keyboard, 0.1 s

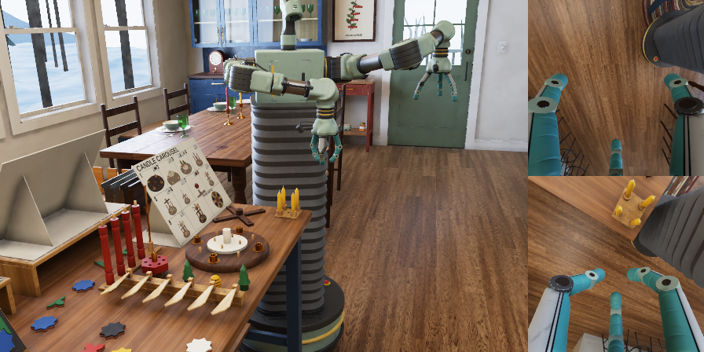R 199 455 1631, -1 100 1, 33 -1 94, 38, tips 0 -27 147, 23 14 147, -23 13 147. L 673 284 1896, -1 100 1, -100 -1 -4, 142, tips 0 82 147, 71 -41 147, -71 -41 147. Base. Camera 672, -1 30 95, 100 3 0

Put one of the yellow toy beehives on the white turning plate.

R> a2 L> a2 r1 s1 B 4 -9 1.0
